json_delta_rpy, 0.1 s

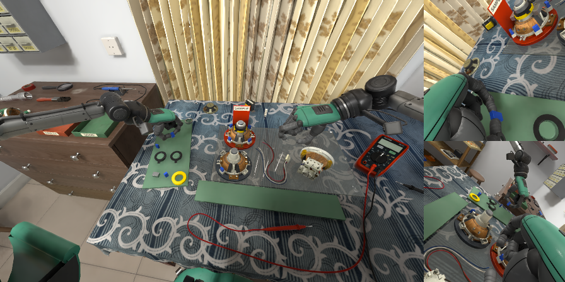R 543 -75 106, -9 33 -94, -26 90 34, 22, tips 17 21 106, 17 73 108, 6 44 74, -10 40 66, -22 39 59. L 513 316 67, 8 2 -100, -88 46 -7, 1, tips 18 -35 106, 19 -57 108, 6 -45 63, -10 -42 56, -22 -42 51. Base. Head 18 36. Camera 172 27 473, 63 25 -73, 30 -95 -6

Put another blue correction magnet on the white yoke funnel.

{"left": {"position": {"x": 1.1, "y": -11.4, "z": 2.1}, "rotation": {"roll": 0.1, "pitch": -0.8, "yaw": -4.1}, "grip": 0.00}}
